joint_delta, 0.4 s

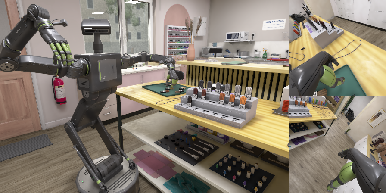R joints 54 108 -7 113 110 -93 20, 288 -423 352, 0 0 -100, 100 0 0, 96, tips 15 -12 123, 21 106 124, 4 106 125, -13 107 122, -28 104 102. L joints 76 102 -81 105 119 -64 -27, 329 438 80, -23 -19 -95, -87 48 12, 27, tips 15 -18 125, 15 -76 126, 6 -43 74, -10 -40 66, -22 -39 60. Torso joints 390. Base. Camera 1020 -844 421, -57 77 -28, 81 59 -2

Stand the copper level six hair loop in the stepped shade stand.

R504499496502498500500500 L533554351331727405259499t500500500m500500499r500500500l500500500 T501 B500500500
